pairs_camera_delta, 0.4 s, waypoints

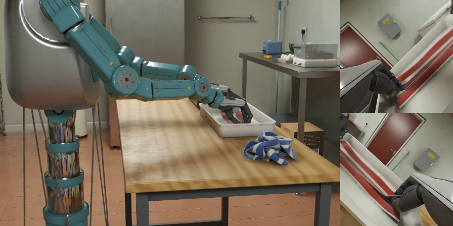R 258 45 1735, 35 88 32, 91 -41 12, 0, tips 13 45 122, 17 54 125, 4 54 124. L 240 -14 2006, 37 91 17, -93 36 9, 0, tips 9 -51 121, 20 -39 121, 4 -56 128. Base. Camera 437, -1 -98 -21

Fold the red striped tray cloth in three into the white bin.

R: position x=-7 y=+0 z=-1 grip=+1 thumb thumb_x=+5 thumb_y=+18 thumb_z=-9 index index_x=+3 index_y=-18 index_z=-8 middle middle_x=+1 middle_y=-6 middle_z=-3 | L: position x=-9 y=+0 z=-1 rotation rx=+0.0 ry=+0.0 rz=+0.1 thumb thumb_x=+8 thumb_y=-19 thumb_z=-9 index index_x=-2 index_y=+8 index_z=-4 middle middle_x=+1 middle_y=+14 middle_z=-8
